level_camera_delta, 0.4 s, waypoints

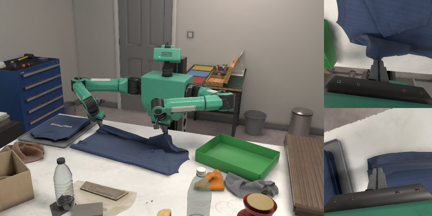R -394 820 1843, 20 89 40, 90 0 -44, 2. L 28 742 1604, 20 88 43, -90 0 43, 3. Base. Camera 1687, 1 35 94, 100 -2 0

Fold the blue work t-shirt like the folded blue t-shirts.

R493513486509500496498 L483535466508500497497 B500500500
